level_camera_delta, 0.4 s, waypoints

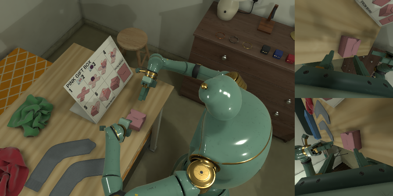R 12 1088 711, -33 62 -71, 27 79 56, 60. L -62 1120 549, 24 81 54, 33 -59 74, 60. Base. Camera 1226, 3 84 55, 100 -4 0

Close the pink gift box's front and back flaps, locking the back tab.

R519446545500500500500 L480446456500500500500 B500500500
